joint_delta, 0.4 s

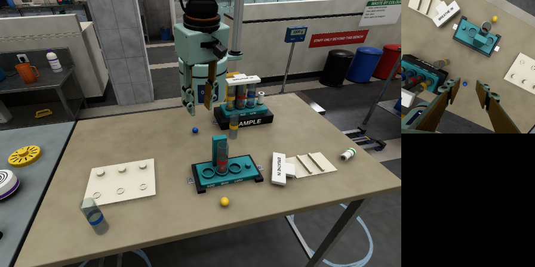R joints 13 28 113 -4 46 -28, 645 -154 1024, -12 -2 -99, 32 -95 -2, 52. Torso joints 112. Base. Camera 1230 -269 1369, -77 15 -61, 21 98 -2

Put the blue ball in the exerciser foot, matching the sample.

R536485639527315386500 B500500500
